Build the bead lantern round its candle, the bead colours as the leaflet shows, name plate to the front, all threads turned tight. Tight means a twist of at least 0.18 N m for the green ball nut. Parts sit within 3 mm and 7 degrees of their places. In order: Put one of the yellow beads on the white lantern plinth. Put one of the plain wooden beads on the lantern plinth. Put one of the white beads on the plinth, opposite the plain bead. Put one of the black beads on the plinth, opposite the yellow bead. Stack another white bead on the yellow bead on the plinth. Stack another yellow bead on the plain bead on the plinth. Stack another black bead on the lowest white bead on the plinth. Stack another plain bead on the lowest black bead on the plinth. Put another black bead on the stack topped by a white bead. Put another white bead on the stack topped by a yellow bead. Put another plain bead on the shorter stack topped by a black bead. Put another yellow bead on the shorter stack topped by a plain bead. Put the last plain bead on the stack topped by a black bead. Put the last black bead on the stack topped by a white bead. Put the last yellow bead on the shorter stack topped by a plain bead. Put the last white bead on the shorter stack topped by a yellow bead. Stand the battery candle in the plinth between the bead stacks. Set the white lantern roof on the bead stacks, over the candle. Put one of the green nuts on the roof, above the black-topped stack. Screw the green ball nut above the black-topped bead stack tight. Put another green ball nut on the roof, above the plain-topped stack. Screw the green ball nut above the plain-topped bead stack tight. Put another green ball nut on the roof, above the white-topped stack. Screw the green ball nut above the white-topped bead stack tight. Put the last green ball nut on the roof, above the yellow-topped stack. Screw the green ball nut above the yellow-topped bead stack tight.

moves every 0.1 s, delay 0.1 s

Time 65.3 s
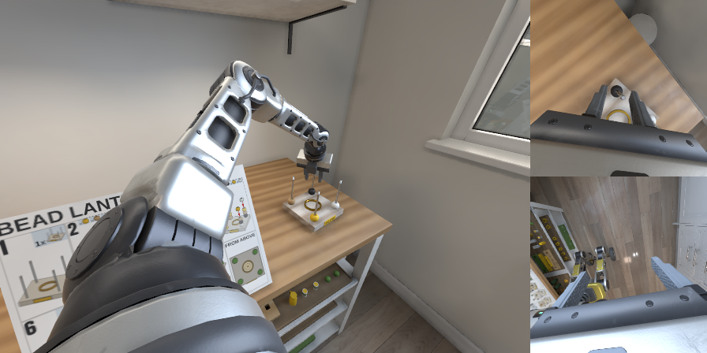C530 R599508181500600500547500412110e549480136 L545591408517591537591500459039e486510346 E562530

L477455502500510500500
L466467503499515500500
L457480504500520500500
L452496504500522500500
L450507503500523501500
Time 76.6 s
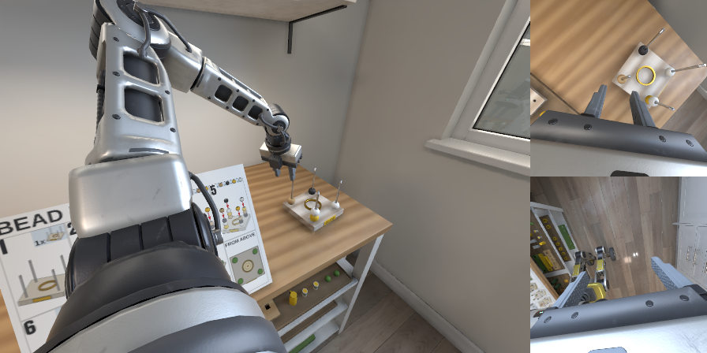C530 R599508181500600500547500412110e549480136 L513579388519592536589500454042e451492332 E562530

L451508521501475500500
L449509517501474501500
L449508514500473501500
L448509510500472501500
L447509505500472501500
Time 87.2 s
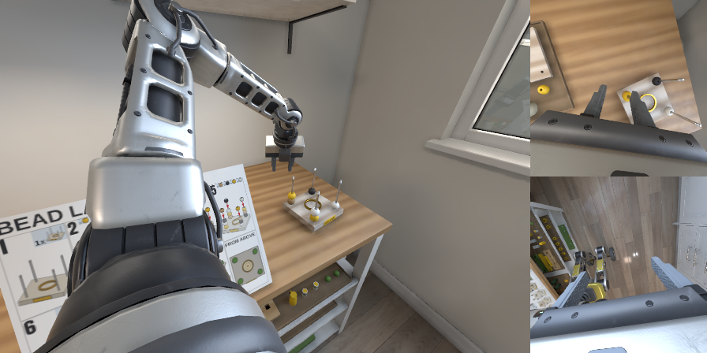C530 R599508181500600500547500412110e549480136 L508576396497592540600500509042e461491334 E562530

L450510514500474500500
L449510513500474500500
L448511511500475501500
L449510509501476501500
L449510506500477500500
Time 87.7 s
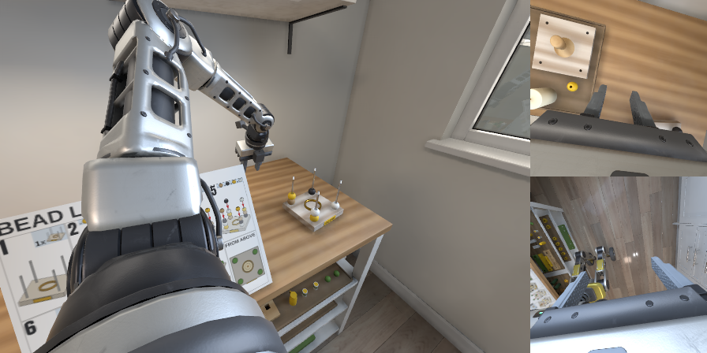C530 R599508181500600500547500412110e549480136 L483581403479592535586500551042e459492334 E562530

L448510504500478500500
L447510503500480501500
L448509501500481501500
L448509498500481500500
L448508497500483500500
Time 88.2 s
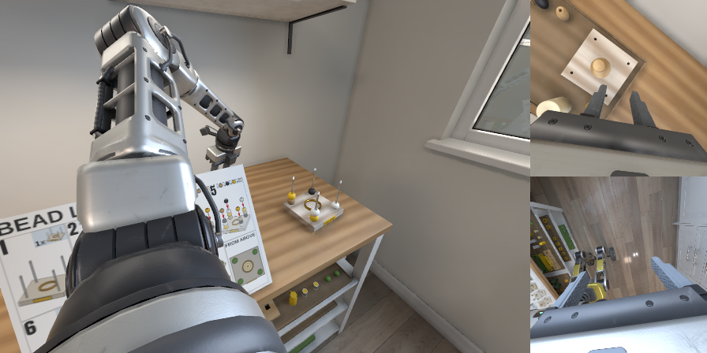C530 R599508181500600500547500412110e549480136 L454587404468592524559500581042e453495335 E562530

L448508495500484501500
L448508493500485501500
L449508492500486500500
L449508490500487500500
L449508488500488501500
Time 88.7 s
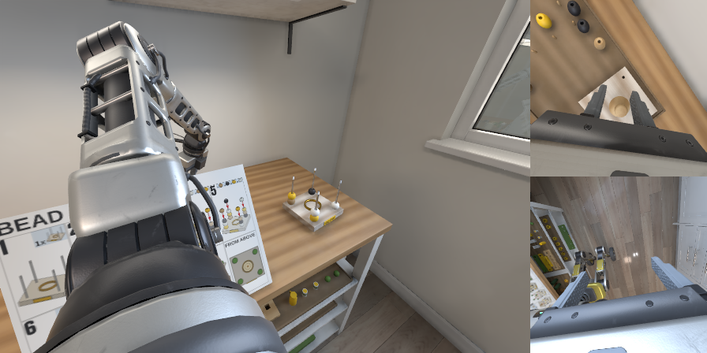C530 R599508181500600500547500412110e549480136 L425592401462592513533500594042e446499334 E562530

L450507486500489501500
L450507485500491500500
L450507484500491500500
L451507482500492501500
L452506482500493501500
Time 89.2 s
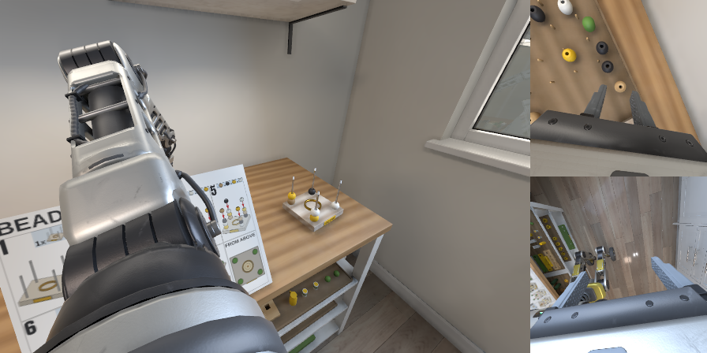C530 R599508181500600500547500412110e549480136 L397596392460592505514500599042e438504333 E562530

L455505483500494500500
L461506484500495500500
L471509488500496501500
L481512493500497501500
L491513497e494512500
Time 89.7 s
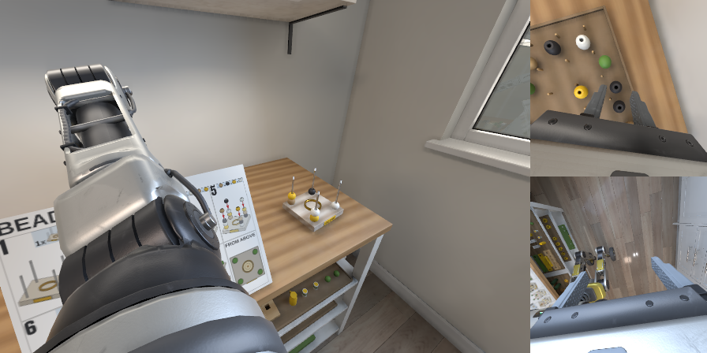C530 R599508181500600500547500412110e549480136 L376600384459591502504500600042e431511331 E562530

L497510499
L500506499
hold
hold
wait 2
L500506500
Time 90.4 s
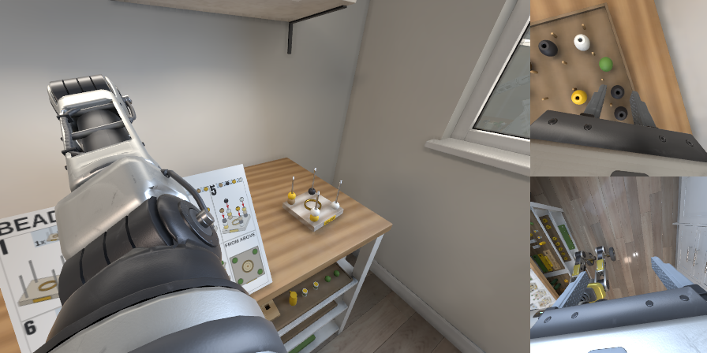C530 R599508181500600500547500412110e549480136 L375604383459591501504500600042e430514332 E562530

L500513500
L500517501
L500517501
L500513500
L500508500500500500470
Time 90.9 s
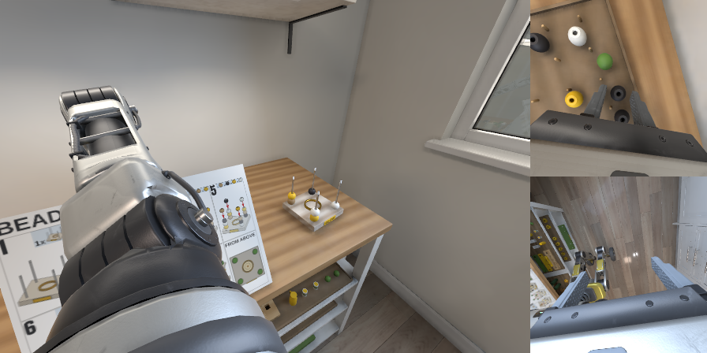C530 R599508181500600500547500412110e549480136 L375610384459591501504500600042e430519334 E562530

hold
L500501500
hold
L499499500
L500493500
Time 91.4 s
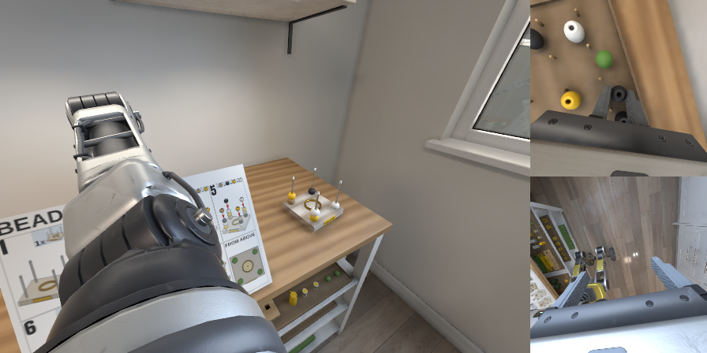C530 R599508181500600500547500412110e549480136 L375612384459591501504500600027e430520334 E562530

L501485500
L505474500500502500500
L511465501500504500500
L525467504500509499500
L539475507500514499500
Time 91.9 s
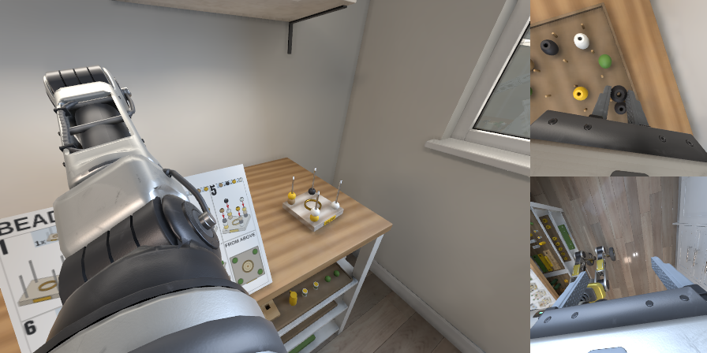C530 R599508181500600500547500412110e549480136 L380598385460591505511500599027e431507330 E562530

L547483509500517500500
L551488509500518500500e514475493
L553490509499519500500e513479493
L553490509500519499500
L553490509500519499500
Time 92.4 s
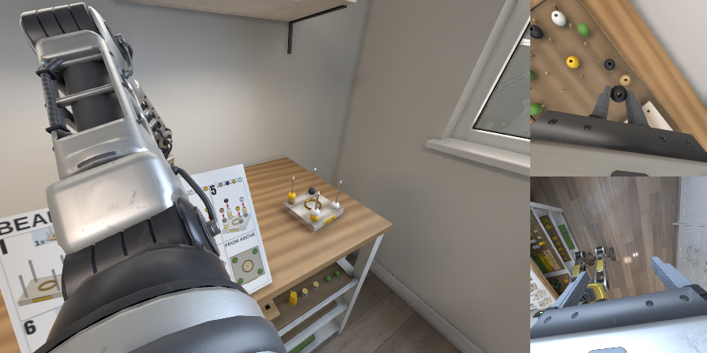C530 R599508181500600500547500412110e549480136 L408590390463591518545500589027e440493326 E562530

L553490508500519499500
L553490508500519499500
L552490508500520500500
L552490507500520500500
L553490506500520499500
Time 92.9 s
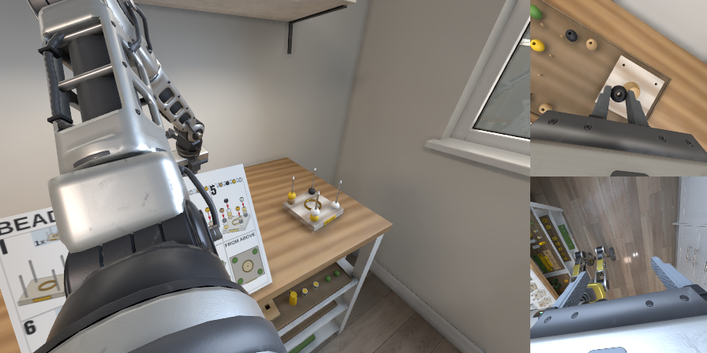C530 R599508181500600499547500412110e549480136 L435585393471591529572500569027e446487324 E562530

L553489505500520499500
L553490504500520500500e503497499
L554490503500521500500e502499500
L554490503500521499500e501501502
L553490502500521499500e494507504
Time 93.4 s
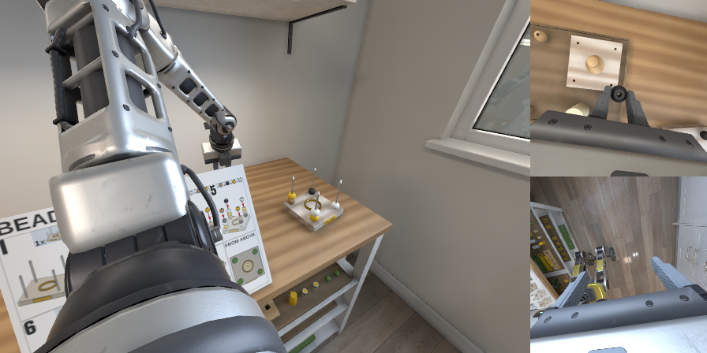C530 R599508181500600500547500412110e549480136 L468579396487591539595500532027e450484324 E562530

L553491500500522500500e493510507
L553491499500522500500e500508509
L554490499500522499500e505507510
L554491498500522499500
L554491497500523500500
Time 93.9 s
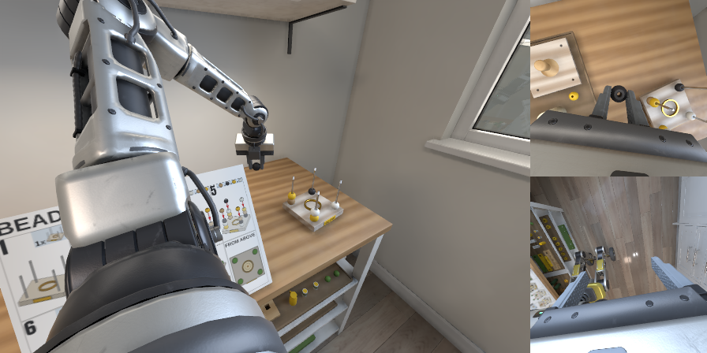C530 R599508181500600500547500412110e549480136 L498573395504591541600500490027e451489329 E562530

L553491495500523500500
L553491494500523499500
L554491493500523499500
L554491493500523499500
L553492492500524499500
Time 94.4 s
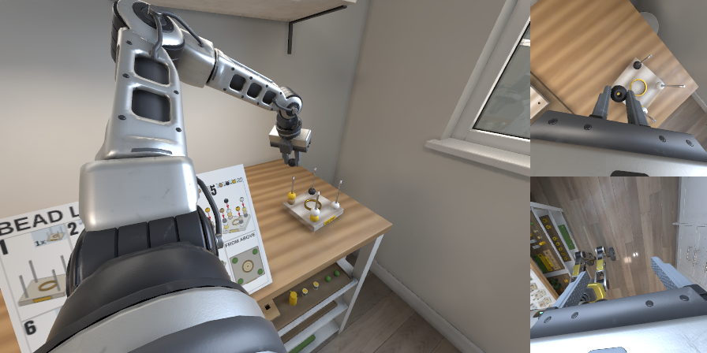C530 R599508181500600500547500412110e549480136 L525569392519591536588500452027e456493335 E562530

L552492491500524500500
L552491490500524500500
L551493490500523499500
L545501492500520499500
L536511493500516499500
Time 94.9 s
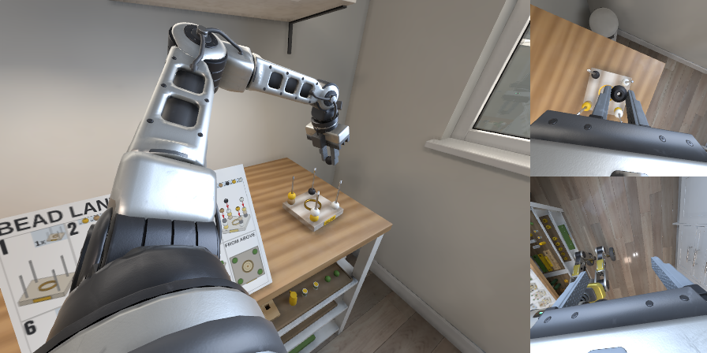C530 R599508181500600500547500412110e549480136 L553565387533592524558500419027e471498341 E562530

L523521496500510499500
L512526498500505499500
L504521499500502500500
L500513500500501500500
L499506500
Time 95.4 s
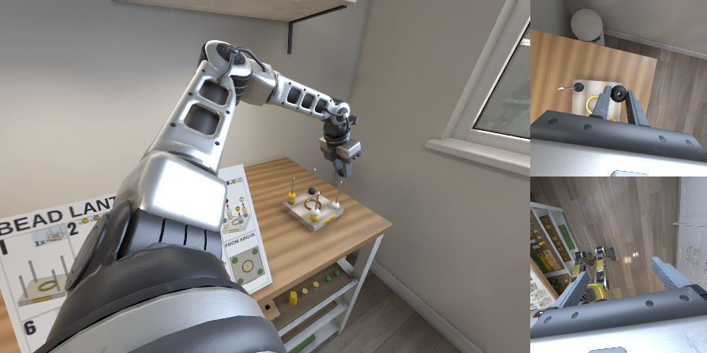C530 R599508181500600500547500412110e549480136 L562575385536591519546500411027e481504344 E562530

hold
hold
L500500500
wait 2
L500504500
L500508500
L500510500
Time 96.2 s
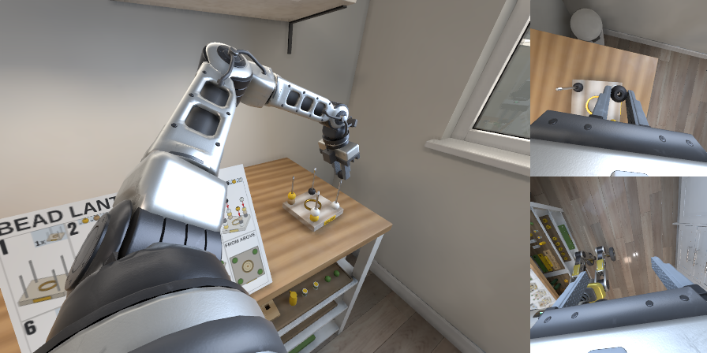C530 R599508181500600500547500412110e549480136 L562577386536591519546500411027e481505344 E562530

L500513500
L500520500
L500527500
L500532500
L500533500
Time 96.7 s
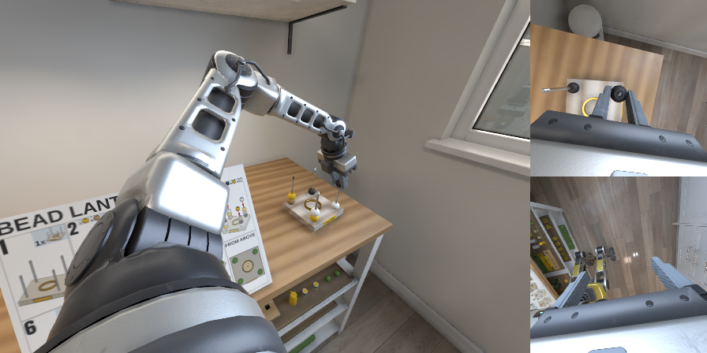C530 R599508181500600500547500412110e549480136 L562587386536591518546500411027e483508345 E562530

L500528500
L500522500
L500515500
L500509500
L500504500
